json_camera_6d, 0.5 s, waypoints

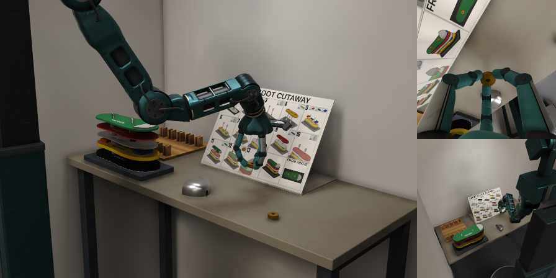R 131 70 1646, -6 96 26, -59 18 -79, 22, tips 0 -17 152, 18 11 152, -17 10 152. Base. Camera 662, 0 -96 -27
{"arm": {"position": [0.131, 0.070, 1.646], "rotation": [0.806, 0.201, -0.557, -0.589, 0.181, -0.787], "gripper": 0.022, "thumb": [0.000, -0.017, 0.152], "index": [0.018, 0.011, 0.152], "middle": [-0.017, 0.010, 0.152]}, "base": [0.000, 0.000, 0.000]}

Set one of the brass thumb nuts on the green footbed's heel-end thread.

{"arm": {"position": [-0.007, -0.015, 1.755], "rotation": [0.996, 0.087, -0.012, -0.034, 0.248, -0.968], "gripper": 0.008, "thumb": [0.000, -0.002, 0.144], "index": [-0.002, -0.001, 0.141], "middle": [0.002, -0.002, 0.140]}, "base": [0.000, 0.000, 0.000]}
